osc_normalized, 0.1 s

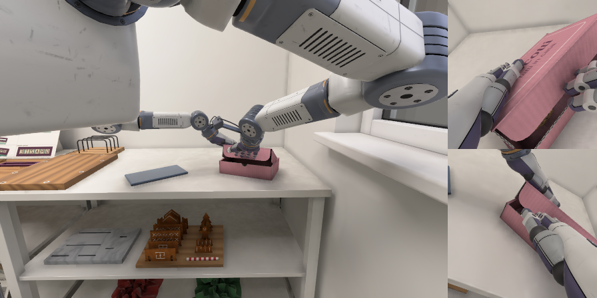R 515 -23 59, -2 20 -98, 84 53 9, 29, tips 56 104 74, 26 143 97, 4 153 102, -18 145 97, -39 121 88. L 638 85 36, -5 -29 -95, -97 23 -2, 31, tips 57 -103 74, 27 -145 96, 4 -154 102, -18 -145 97, -40 -123 85. Base. Camera -64 -407 305, 77 59 -24, 60 -80 -1

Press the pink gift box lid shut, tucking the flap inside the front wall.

[-0.006, -0.003, -0.027, 0.002, -0.008, 0.003, 0.37, 0.000, 0.000, 0.000, 0.000, 0.000, 0.000, 0.000, 0.000, 0.000, 0.000, 0.000, 0.000, 0.000, 0.000, 0.000, 0.006, 0.002, -0.028, 0.019, -0.081, -0.002, 0.39, -0.010, -0.005, -0.001, -0.005, 0.007, 0.007, 0.000, 0.000, 0.000, 0.000, 0.000, 0.000, 0.000, 0.000, 0.000, 0.000, 0.000, 0.000]
